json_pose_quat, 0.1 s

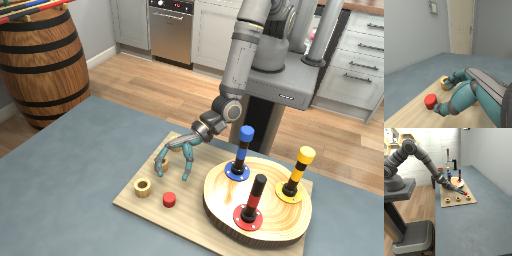R 622 -73 65, 74 20 -64, 28 -96 2, 46, tips 12 10 105, 20 69 105, 5 68 106. Base. Camera 1002 128 577, -71 -30 -64, -43 90 6
{"arm": {"position": [0.622, -0.073, 0.065], "rotation": [0.052, -0.896, -0.131, -0.421], "gripper": 0.046, "thumb": [0.012, 0.010, 0.105], "index": [0.020, 0.069, 0.105], "middle": [0.005, 0.068, 0.106]}, "base": [0.000, 0.000, 0.000]}

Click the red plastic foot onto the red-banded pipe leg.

{"arm": {"position": [0.626, -0.072, 0.062], "rotation": [0.052, -0.896, -0.132, -0.421], "thumb": [0.013, 0.011, 0.105], "middle": [0.005, 0.067, 0.105]}}
